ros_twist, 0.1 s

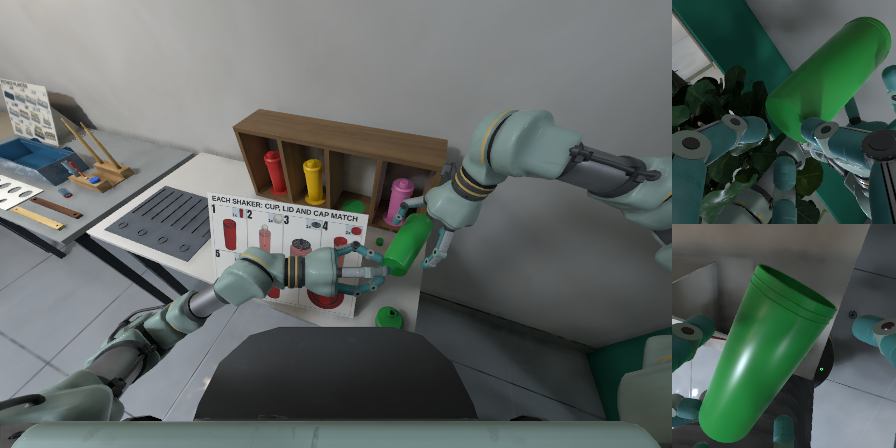R 409 -190 1060, 10 19 -98, -60 -78 -21, 112, tips 0 -64 147, 55 32 147, -55 32 147. L 334 -87 1050, 11 -98 -14, 99 10 9, 30, tips 0 23 146, 20 -12 147, -20 -11 147. Base. Head 0 48. Camera 104 -1 1444, 67 0 -75, 0 -100 0

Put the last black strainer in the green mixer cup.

right_twist: {linear: {x: 0.001, y: 0.003, z: -0.027}, angular: {x: 0.00, y: 0.00, z: 0.00}}
right_gripper: {position: 0.112}
right_thumb: {thumb_x: 0.000, thumb_y: 0.000, thumb_z: 0.000}
right_index: {index_x: 0.000, index_y: 0.000, index_z: 0.000}
right_middle: {middle_x: 0.000, middle_y: 0.000, middle_z: 0.000}
left_twist: {linear: {x: 0.000, y: 0.000, z: 0.000}, angular: {x: 0.00, y: 0.00, z: 0.00}}
left_gripper: {position: 0.030}
left_thumb: {thumb_x: 0.000, thumb_y: 0.000, thumb_z: 0.000}
left_index: {index_x: 0.000, index_y: 0.000, index_z: 0.000}
left_middle: {middle_x: 0.000, middle_y: 0.000, middle_z: 0.000}
cmd_vel: {linear: {x: 0.000, y: 0.000}, angular: {z: 0.00}}
head: {pan: 0.00, tilt: 0.00}
